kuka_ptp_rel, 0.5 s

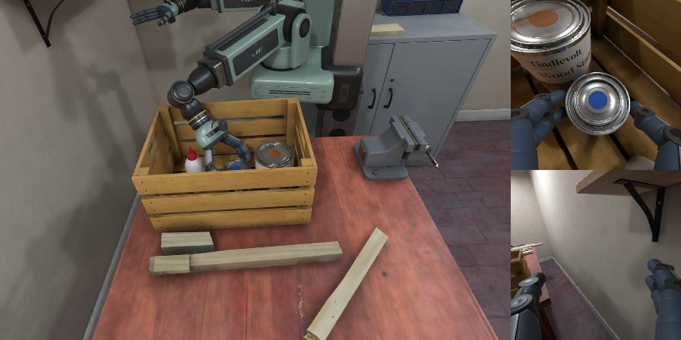R joints 0 87 11 87 -66 1, 580 49 293, 41 91 -7, 91 -41 -5, 126, tips 0 -75 146, 12 74 147, -12 74 147. L joints 57 81 12 138 87 11, 138 601 78, -60 31 -74, 45 89 0, 77, tips 0 50 145, 12 -46 147, -12 -44 147. Torso joints 621. Camera -39 1195 649, 14 -71 -69, -99 -16 -4

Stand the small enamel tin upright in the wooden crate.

L: PTP_REL {A1 -0.29, A2 7.97, A3 -5.0, A4 -0.32, A5 6.20, A6 -5.18}
L: GRIP(86.3)
L: SET_thumb({thumb_x 0.0, thumb_y -0.5, thumb_z 0.1})
L: SET_index({index_x 0.0, index_y -2.1, index_z 0.0})
L: SET_middle({middle_x 0.0, middle_y -1.8, middle_z 0.2})
